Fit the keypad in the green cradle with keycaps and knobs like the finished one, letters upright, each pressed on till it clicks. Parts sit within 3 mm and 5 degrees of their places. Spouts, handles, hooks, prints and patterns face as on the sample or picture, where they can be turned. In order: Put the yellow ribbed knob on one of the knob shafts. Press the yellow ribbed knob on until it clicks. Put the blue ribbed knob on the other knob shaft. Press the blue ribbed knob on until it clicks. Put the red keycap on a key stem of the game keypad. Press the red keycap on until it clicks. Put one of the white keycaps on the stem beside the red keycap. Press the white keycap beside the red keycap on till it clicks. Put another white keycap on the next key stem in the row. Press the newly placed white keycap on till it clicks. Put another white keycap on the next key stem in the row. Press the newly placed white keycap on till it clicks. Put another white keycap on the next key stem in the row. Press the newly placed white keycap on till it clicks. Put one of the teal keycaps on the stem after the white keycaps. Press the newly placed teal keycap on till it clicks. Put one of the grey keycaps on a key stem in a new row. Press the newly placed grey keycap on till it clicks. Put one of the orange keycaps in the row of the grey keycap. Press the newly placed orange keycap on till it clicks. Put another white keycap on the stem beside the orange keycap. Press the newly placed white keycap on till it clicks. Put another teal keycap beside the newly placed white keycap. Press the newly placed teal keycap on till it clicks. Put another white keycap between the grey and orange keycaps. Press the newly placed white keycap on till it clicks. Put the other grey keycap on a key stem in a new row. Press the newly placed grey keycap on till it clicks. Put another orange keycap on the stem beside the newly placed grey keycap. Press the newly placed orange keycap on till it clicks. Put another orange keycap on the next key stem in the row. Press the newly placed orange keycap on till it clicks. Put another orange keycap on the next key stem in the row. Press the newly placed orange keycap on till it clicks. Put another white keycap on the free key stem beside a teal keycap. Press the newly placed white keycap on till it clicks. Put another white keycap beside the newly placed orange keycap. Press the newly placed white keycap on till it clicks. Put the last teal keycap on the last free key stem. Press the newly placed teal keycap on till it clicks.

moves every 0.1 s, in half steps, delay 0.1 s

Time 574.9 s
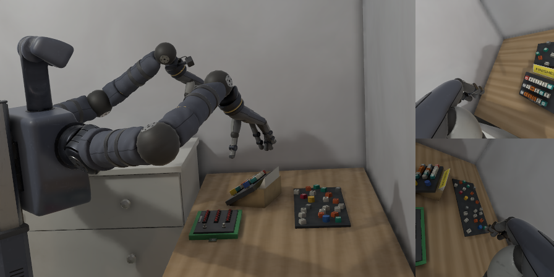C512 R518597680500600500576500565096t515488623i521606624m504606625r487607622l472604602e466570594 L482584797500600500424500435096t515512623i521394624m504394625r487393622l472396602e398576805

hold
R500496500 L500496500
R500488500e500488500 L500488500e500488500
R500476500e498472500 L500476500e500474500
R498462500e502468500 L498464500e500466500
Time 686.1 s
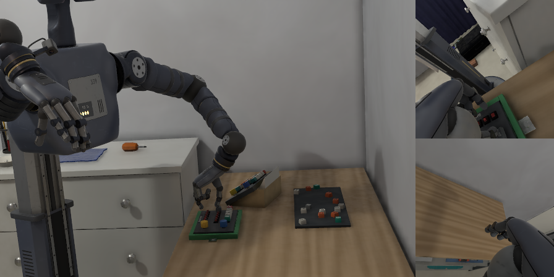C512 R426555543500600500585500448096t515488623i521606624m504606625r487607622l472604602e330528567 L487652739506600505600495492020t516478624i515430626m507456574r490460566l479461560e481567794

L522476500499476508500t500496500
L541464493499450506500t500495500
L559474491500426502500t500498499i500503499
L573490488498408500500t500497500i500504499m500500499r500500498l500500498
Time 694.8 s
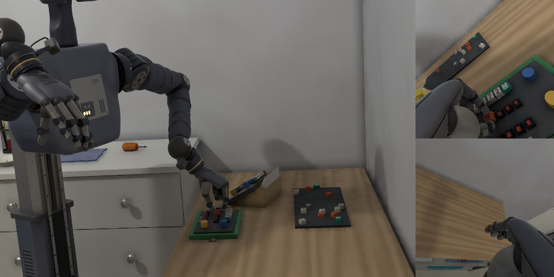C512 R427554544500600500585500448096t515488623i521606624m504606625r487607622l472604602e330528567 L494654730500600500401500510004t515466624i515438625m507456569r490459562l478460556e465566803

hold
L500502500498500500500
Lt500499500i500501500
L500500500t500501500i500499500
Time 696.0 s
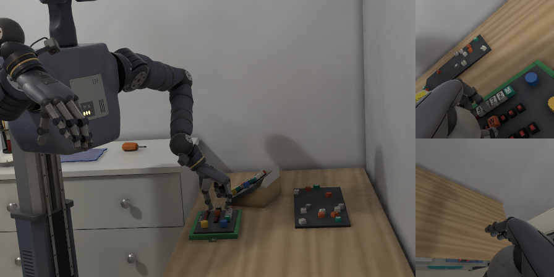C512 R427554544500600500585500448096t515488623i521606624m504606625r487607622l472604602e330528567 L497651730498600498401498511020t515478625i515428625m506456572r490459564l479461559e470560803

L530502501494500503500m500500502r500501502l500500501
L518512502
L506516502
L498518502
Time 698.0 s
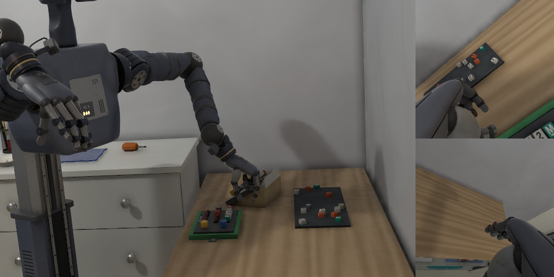C512 R427554544500600500585500448096t515488623i521606624m504606625r487607622l472604602e330528567 L524647733496600497402497518012t515472624i515435625m506456573r490459565l479461559e478551801

L609500511502512498500t500498500m500500498r500500498l500499498
L608500509502512498500t500500501i500499500m500500501r500500501l500500501
L608500507502512496500t500501500
L608500507502512496500i500499500
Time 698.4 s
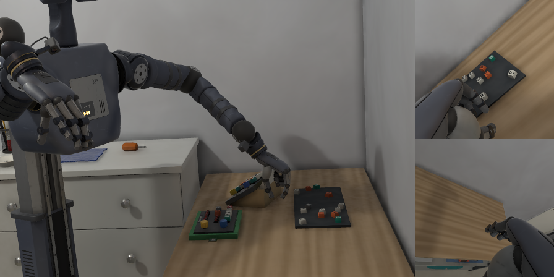C512 R427554544500600500585500448096t515488623i521606624m504606625r487607622l472604602e330528567 L544647735497600497403498525010t515471625i515436625m506457573r491460565l479461559e477560799

L608500507502510498500
L610500507502510498500
L610500509502512496500
L608500509502512496500
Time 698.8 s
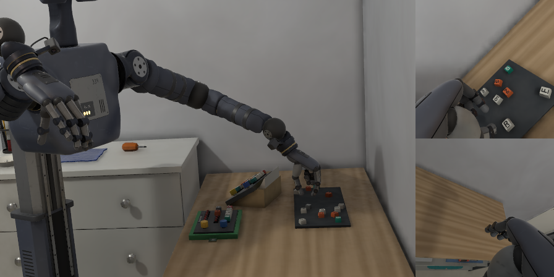C512 R427554544500600500585500448096t515488623i521606624m504606625r487607622l472604602e330528567 L571647736498600499406498534011t515472624i515435625m506457574r490460566l479461560e485575787

L604506509502510496500
L594514508502510496500
L560528507
L528536504502504498500
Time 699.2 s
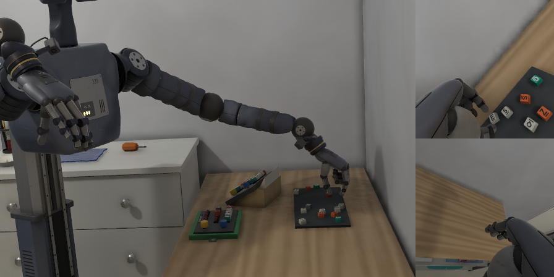C512 R427554544500600500585500448096t515488623i521606624m504606625r487607622l472604602e330528567 L589649737499600499408499540011t515472624i515435625m506457574r490460566l479461560e494581773

L508526505
hold
hold
hold
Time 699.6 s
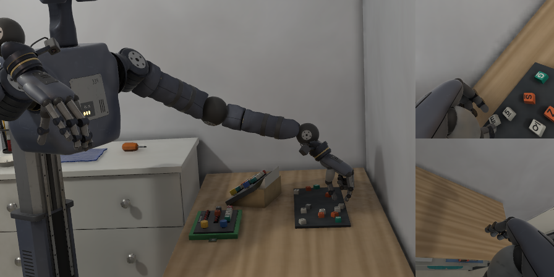C512 R427554544500600500585500448096t515488623i521606624m504606625r487607622l472604602e330528567 L591653737500600500409500541011t515472624i515435625m506457574r490460566l479461560e496583767

L500512502
L502522504
L500526502
L500522500
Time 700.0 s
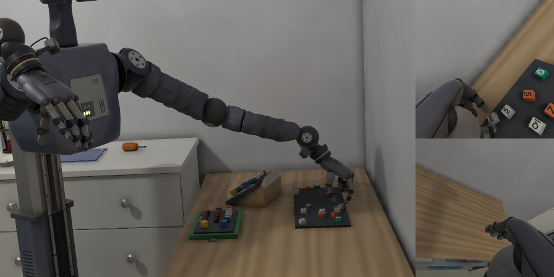C512 R427554544500600500585500448096t515488623i521606624m504606625r487607622l472604602e330528567 L591657738500600500409500541011t515472624i515435625m506457574r490460566l479461560e496584765

L500514500
hold
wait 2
Lt500496500i500504500
hold
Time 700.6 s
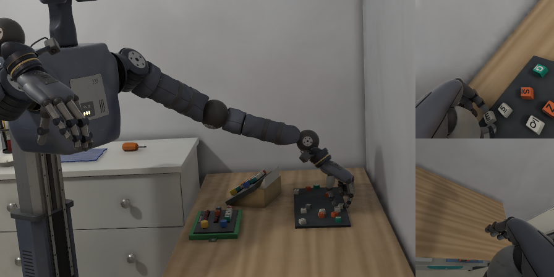C512 R427554544500600500585500448096t515488623i521606624m504606625r487607622l472604602e330528567 L591659738500600500409500541011t515472624i515435625m506457574r490460566l479461560e497585763

Lt500496500i500504500
Lt500496500i500504500
Lt499500500i500501500
Lt500498499i500503499m500500498r500500498l500500498
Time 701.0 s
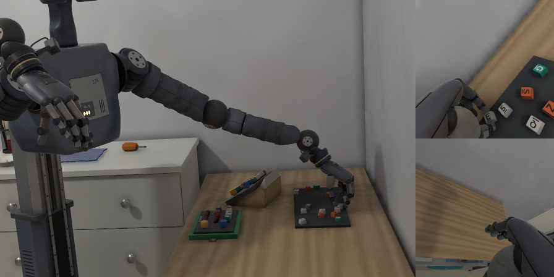C512 R427554544500600500585500448096t515488623i521606624m504606625r487607622l472604602e330528567 L591659738500600500409500541006t515468624i515439626m506457574r490460566l479461560e497585763

L500490500m500500497r500500497
L500470500t501495499i501504499m500500497l500500497
L488454499500498500500m500500497r499500497l500499498
L464444497498496500500
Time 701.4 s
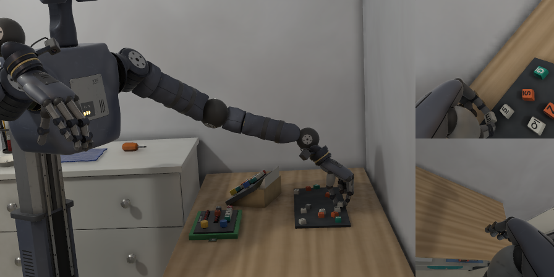C512 R428554544500600500585500448096t515488623i521606624m504606625r487607622l472604602e330528567 L591654738500600500409500541005t515468624i516440625m506456571r491460564l479461557e495583768

L438456495500494500500
L414478491500492500500i500504499
L399494485498490500500
L397498483498490502500
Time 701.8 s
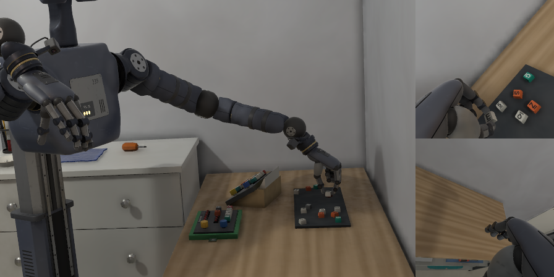C512 R427554544500600500585500448096t515488623i521606624m504606625r487607622l472604602e330528567 L576647736501600501407500536005t515468624i516439625m506456570r490460562l478460556e486576786

L397500483498490502500
L397500485500490502500e470454546
L397500485500490502500
L397500485498490502500
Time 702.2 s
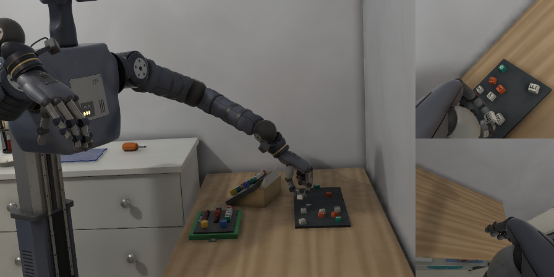C512 R427554544500600500585500448096t515488623i521606624m504606625r487607622l472604602e330528567 L554647733500600501404500529005t515468624i516439625m506456570r490460562l478460556e479567796

L397500485498488502500
L399500487500488500500
L399500487500490500500
L397500487500490502500
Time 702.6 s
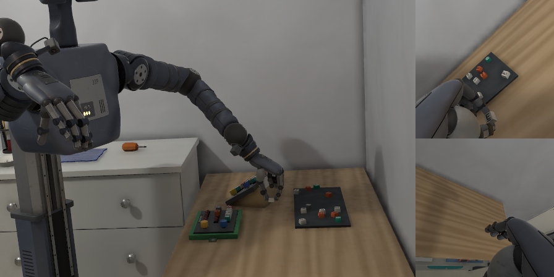C512 R427554544500600500585500448096t515488623i521606624m504606625r487607622l472604602e330528567 L531647731501600500402501522005t515468624i516439625m506456570r490460562l478460556e475560800

L399500487500490502500
L399502485500490502500
L399502487500490502500
L401502488500490500500
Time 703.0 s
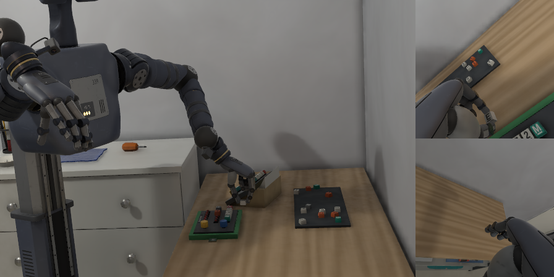C512 R427554544500600500585500448096t515488623i521606624m504606625r487607622l472604602e330528567 L509647728500600500401500514005t515468624i516439625m506456570r490460562l478460556e470561802

L419510489500492500500
L450522494
L476524498
L492514499
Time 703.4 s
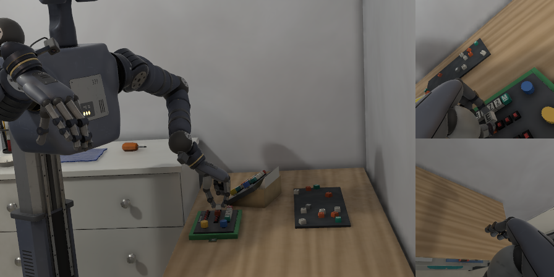C512 R427554544500600500585500448096t515488623i521606624m504606625r487607622l472604602e330528567 L494650726500600500400500509005t515468624i516440625m506456570r490460562l478460556e462570803

hold
hold
hold
L502506500500502500500
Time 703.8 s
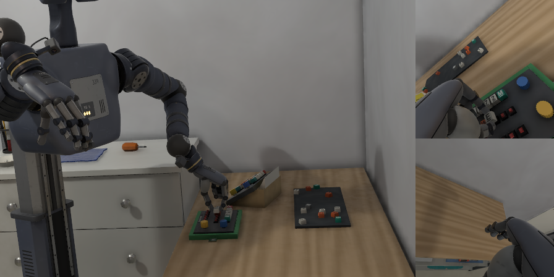C512 R427554544500600500585500448096t515488623i521606624m504606625r487607622l472604602e330528567 L494651726500600500400500510005t515468624i516440625m506456570r490460562l478460556e462570803

L502512502500506500500
L500512502e504498498
L500512500e502504498
L500510500
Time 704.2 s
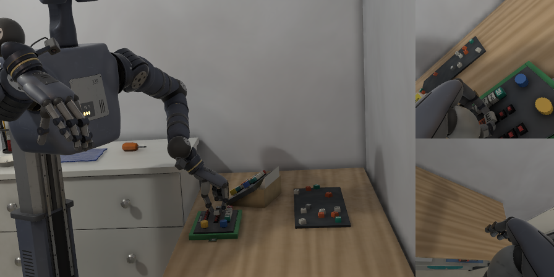C512 R427554544500600500585500448096t515488623i521606624m504606625r487607622l472604602e330528567 L494653726500600500401500512005t515468624i516440625m506456570r490460562l478460556e463571803

L500508500
hold
L500502500
hold
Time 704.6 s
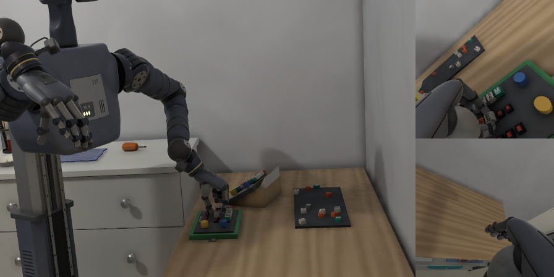C512 R427554544500600500585500448096t515488623i521606624m504606625r487607622l472604602e330528567 L494654726500600500401500512005t515468624i516440625m506456570r490460562l478460556e462572803

hold
Lt500497499i500503499
Lt500499500i500501500
L500500500t500501500i500499500
Lt500502500i500498500
Lt500503500i500497500
L500498500t500505500i499495500
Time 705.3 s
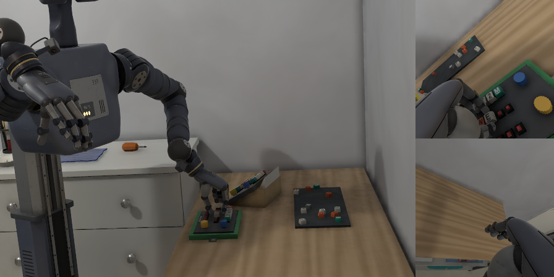C512 R427554544500600500585500448096t515488623i521606624m504606625r487607622l472604602e330528567 L494654726500600500401500512008t515470624i516438625m506456570r490460562l478460556e462572803

L500490500t500508500i499491500m500500502r500500502l500500501
L504480500l500500502
L516480499498500502500m500500502r500500502l501501503
L528486498496500506500i500497500m500500502r500500502
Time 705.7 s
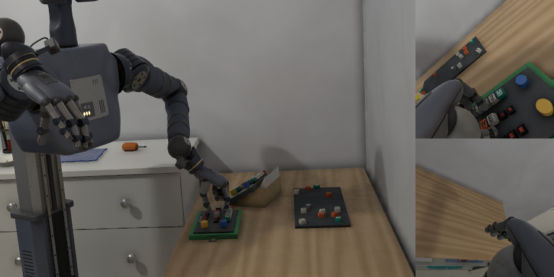C512 R427554544500600500585500448096t515488623i521606624m504606625r487607622l472604602e330528567 L495651726500600499401500512020t515477624i515429625m506456572r490460564l478460558e464568803

L534496499494500505500m500500502
L530504499494500503500m500500502r500500501
L518510502
L504516502498500502500
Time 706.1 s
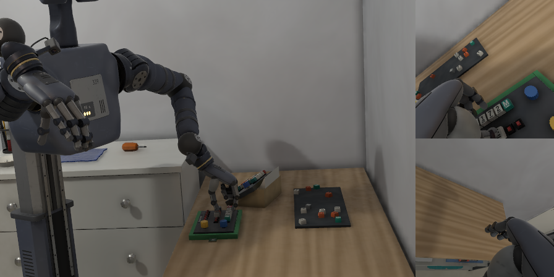C512 R428554544500600500585500448096t515488623i521606624m504606625r487607622l472604602e330528567 L501652726496600495401497512021t515478624i515428625m506456574r490460566l479461559e467566803

L498518502
L498524506i500501500
L497530508
L497536510
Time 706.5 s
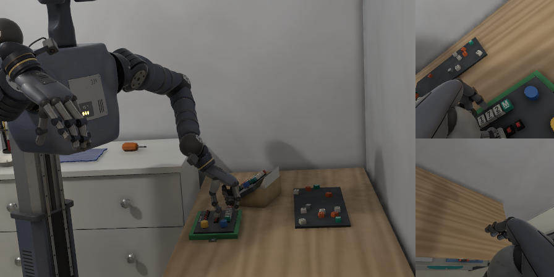C512 R427554544500600500585500448096t515488623i521606624m504606625r487607622l472604602e330528567 L501652725495600494401496513020t514477623i515428625m506456574r490460566l479461559e467566803

L499536510
Lt502502502
hold
Lt502503503
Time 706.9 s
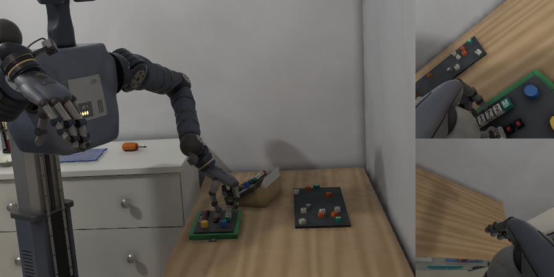C512 R426554544500600500585500448096t515488623i521606624m504606625r487607622l472604602e330528567 L501652726494600494401495513020t515477623i515428625m506456574r490460566l479461559e468565803

L499532510t501501502i500504500
L497514510t501494501i500505500
L503494508502498496500t500498501i500505500
L527476510502496494500t499498501i500505500
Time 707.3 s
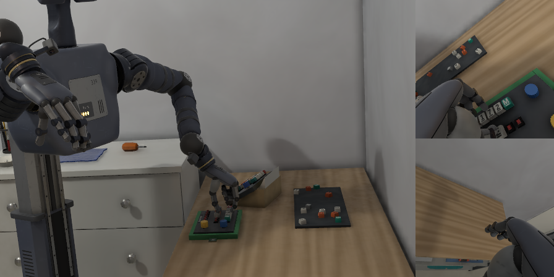C512 R427555544500600500585500448096t515488623i521606624m504606625r487607622l472604602e330529567 L501652727494600495401495512014t516474624i515433626m506456574r490460566l479461559e469564803

L551464510504492494500t499500500i500502500
L575474514506488497500t500495499i500504499m500500498r500500499l500500499
L593490518508486497500t500497500i500501500m499500500r500500501l500500501
L603498521508484499500t500496499i500504499m500500499r500500499l500500499
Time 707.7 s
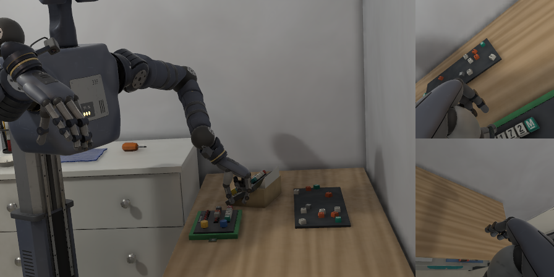C512 R427554544500600500585500448096t515488623i521606624m504606625r487607622l472604602e330528567 L516647730497600499400497504009t515471624i515437625m506456573r490460565l479461559e472562801

L606502523508484499500m500500498r500500498l500499498
L604502531508484499500t499500500i500499500m500500501r500500501l501500500
L597500540510484499500
L590498552510484499500l500500501
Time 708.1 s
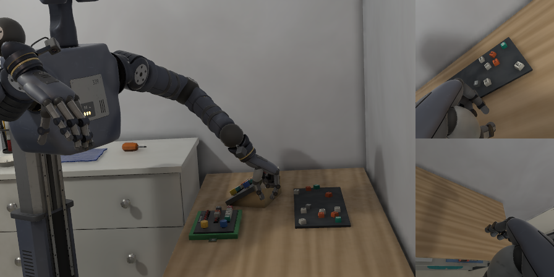C512 R428554544500600500585500448096t515488623i521606624m504606625r487607622l472604602e330528567 L539647737497600505400497491008t515470624i516437625m506457574r490460566l479461559e474571797

L583500563510484499500t500501500
L574500574508482499500e515498491
L565500582508482499500
L561500587510484499500
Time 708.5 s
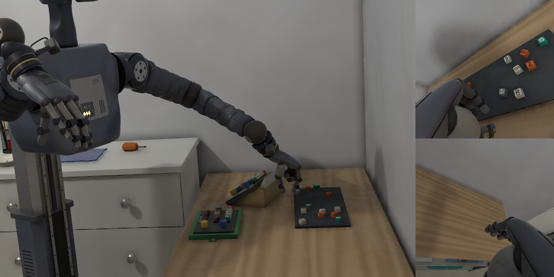C512 R427554544500600500585500448096t515488623i521606624m504606625r487607622l472604602e330528567 L556647753495599512402498479010t515471624i516436625m506457574r490460566l478461559e478571794

L557500589510484501500
L555500591510484501500
L555500591508486501500
L557500589508486501500
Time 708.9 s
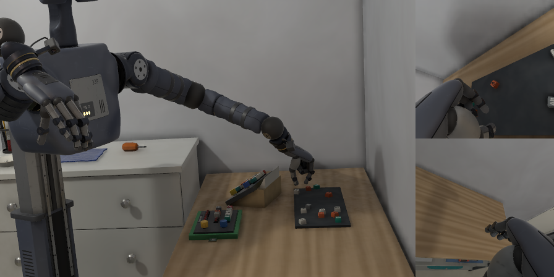C512 R427554544500600500585500448096t515488623i521606624m504606625r487607622l472604602e330528567 L568647772493598517405499467010t515471624i516436625m506457574r490460566l478461559e480573792

L557500589510484501500
L555508587510484501500
L548516576508486501500
L530528549506492501500
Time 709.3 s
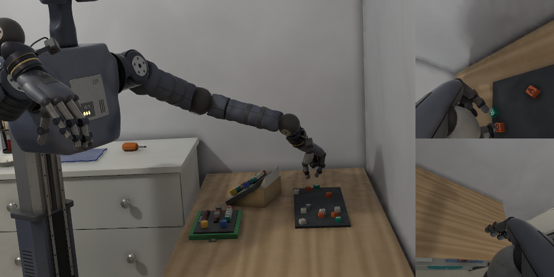C512 R427554544500600500585500448096t515488623i521606624m504606625r487607622l472604602e330528567 L580649791489597522410499457010t515471624i516436625m506457574r490460566l478461559e486578784

L514534521504496500500
L505524506
L502508502
hold
